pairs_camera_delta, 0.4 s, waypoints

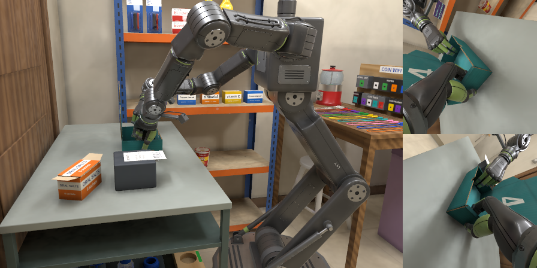R -246 4 1301, -32 94 10, 20 17 -96, 4, tips 14 37 123, 24 55 125, 6 57 124, -10 43 56, -22 42 51. L -202 61 1106, -33 92 19, 11 24 -97, 4, tips 17 -36 125, 24 -55 125, 5 -53 124, -10 -44 56, -22 -41 51. Base. Camera 372, 2 -97 -26

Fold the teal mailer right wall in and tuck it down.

R: position x=+1 y=+2 z=-1 rotation rx=-0.1 ry=+0.1 rz=+0.0 grip=+5 thumb thumb_x=+0 thumb_y=-3 thumb_z=+0 index index_x=+0 index_y=+3 index_z=+0 middle middle_x=+0 middle_y=+3 middle_z=+0 ring ring_x=+0 ring_y=-1 ring_z=+0 little little_x=+1 little_y=-1 little_z=+1 | L: position x=+1 y=+0 z=+1 rotation rx=+0.5 ry=-0.1 rz=+0.2 grip=+5 thumb thumb_x=+0 thumb_y=+4 thumb_z=+0 index index_x=+0 index_y=-3 index_z=+0 middle middle_x=+0 middle_y=-3 middle_z=+0 ring ring_x=+0 ring_y=+1 ring_z=+1 little little_x=+1 little_y=+0 little_z=+0 | base forward=+0 left=+0 turn_left=+0.0
